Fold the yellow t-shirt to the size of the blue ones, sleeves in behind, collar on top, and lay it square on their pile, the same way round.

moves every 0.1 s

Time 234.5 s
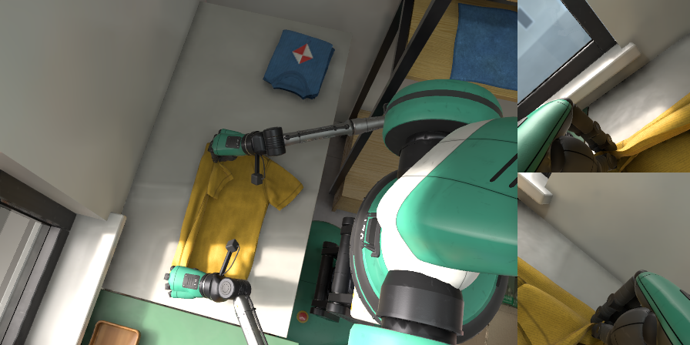C571 R469790361470595506406470518000t515542624i522552626m504549626r487547622l472549609e590741369 L444794281466594506592535483000t515462625i522448626m506449626r487453622l473451610e517731199

R506514499501500504500 L502505499500499502500
R505511500501500503500 L502505499500500502500
R503507500
hold
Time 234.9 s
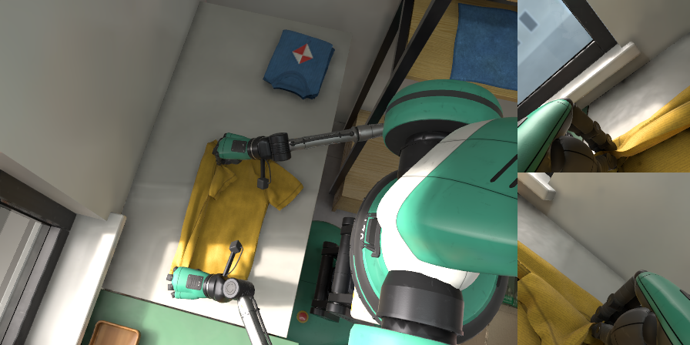C571 R471794361466594507408466518000t515542624i522552626m504549626r487547622l472549609e593742366 L444796280463593506591537484000t515462625i522448626m506449626r487453622l473451610e519732199

L500500500
hold
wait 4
R496494500500500499500 L498497500500500499500e495496499
R492487501499500497500 L497494501500500498500
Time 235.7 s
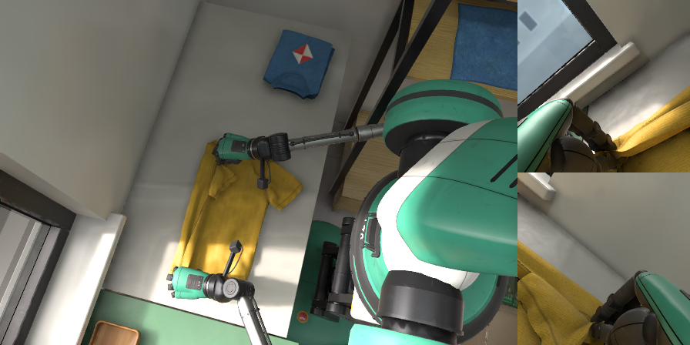C571 R470793361467594507408466518000t515542624i522552626m504549626r487547622l472549609e592742366 L444796280464593507592537484000t515462625i522448626m506449626r487453622l473451610e518732199

R490484501499501496500 L495492501499501497500
R489484502499501496500 L495492501499501497500
R487483502499500496500 L494491501500501497500
R486482502499500495500 L494492501499501497500
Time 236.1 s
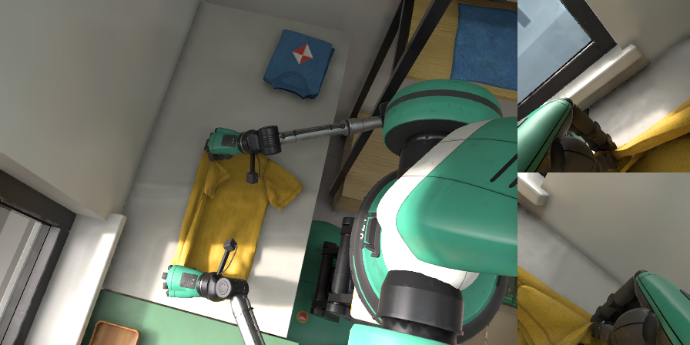C571 R466787362473596506406472519000t515542624i522552626m504549626r487547622l472549609e586741370 L442792281468595506593533482000t515462625i522448626m506449626r487453622l473451610e515730199

R485484502498501494500 L492492501499501496500
R484486503498501494500 L491493502499501496500
R482489503499501494500 L490495502499501496500
R480492503499500494500 L489496502499501495500
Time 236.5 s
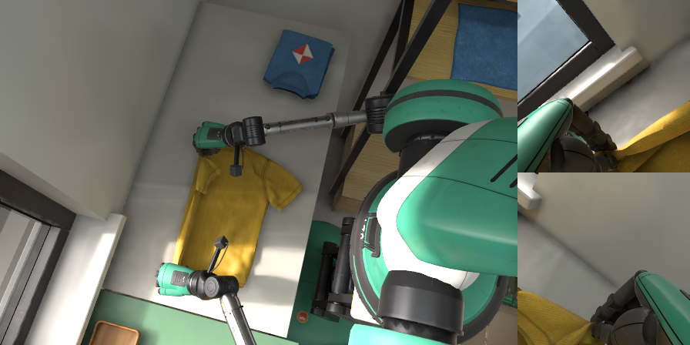C571 R459781363482598504404481521000t515542624i522552626m504549626r487547622l472549609e575740372 L439790282474596505594527480000t515462625i522448626m506449626r487453622l473451610e512728200

R476494504498501494500 L486496503499501494500
R472495505498501493500 L484497504499501493500
R470496505498501493500 L482498504499501493500
R470497505498502493500 L481498504499501494500
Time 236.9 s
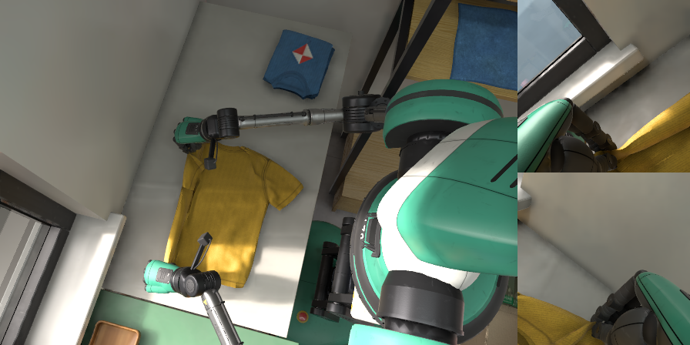C571 R448779365492600502403492522000t515542624i522552626m504549626r487547622l472549609e560737371 L432789283484599503596517478000t515462625i522448626m506449626r487453622l473451610e507726204

R475498504498502493500 L483498504499502494500
R481498503499501494500 L488498502499502494500
R492498502500500498500 L495499501
R503499500501500503500 L501499500500499502500
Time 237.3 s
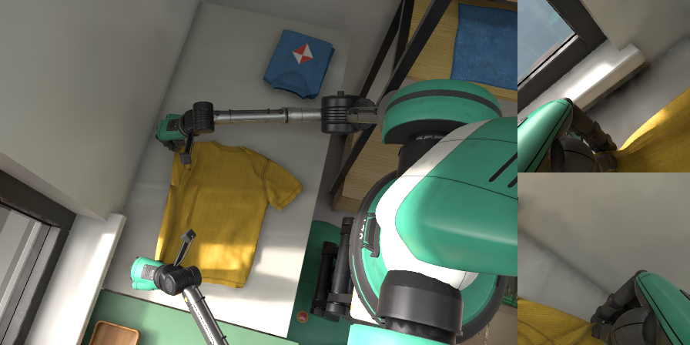C571 R439779366501600500403501524000t515542624i522552626m504549626r487547622l472549609e548734369 L427789284491600502597509476000t515463625i522448626m506449626r487453622l473451610e503724208

R513501499502499507500 L507500498501498506500
R519502498502499508500 L511501497501498507500e508503491
R522504497502499509500 L512502497501499507500
R521505497502498509500 L511502497502499507500
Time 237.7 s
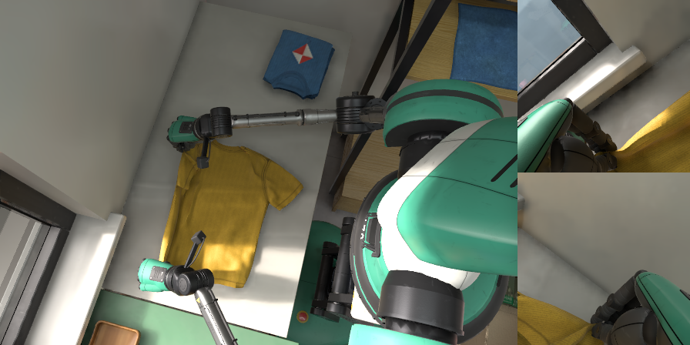C571 R446779365489599503403489522000t515542624i522552626m504549626r487547622l472549609e560738371 L431789284482598504596519478000t515462625i522448626m506449626r487453622l473451610e506725205

R519506497502498508500 L509503497502499506500
R516507498502499507500 L508503498501499506500
R513510498501499506500 L508504499501499505500
R511512499501499505500 L507506499501498505500
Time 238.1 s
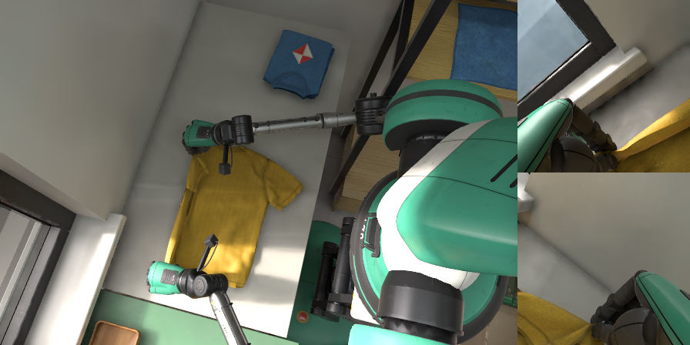C571 R453783364478597505405478520000t515542624i522552626m504549626r487547622l472549609e571740371 L434790283473596506594527481000t515462625i522448626m506449626r487453622l473451610e510728202

R511513499501500505500e516503499 L506507499501498505500
R510514499501500505500 L506507499500499504500
R509515498501499505500 L506507499500500504500
R508515499501500504500 L506507499501499503500
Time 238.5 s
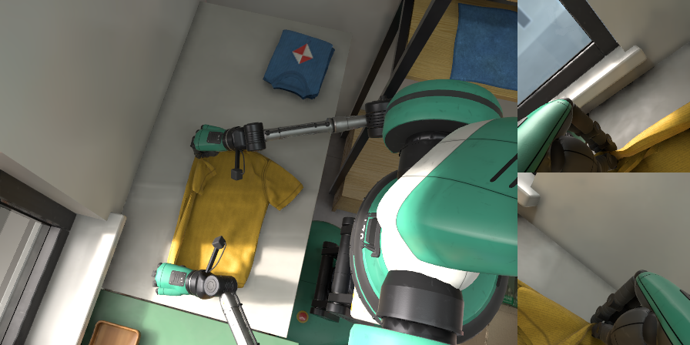C571 R457789364471595506406470519000t515542624i522552626m504549626r487547622l472549609e578742370 L436793282467594506592534482000t515462625i522448626m506449626r487453622l473451610e513731202

R507514499501500504500 L505507499501499503500
R505512499501500504500 L504507499500499503500
R503507500
hold
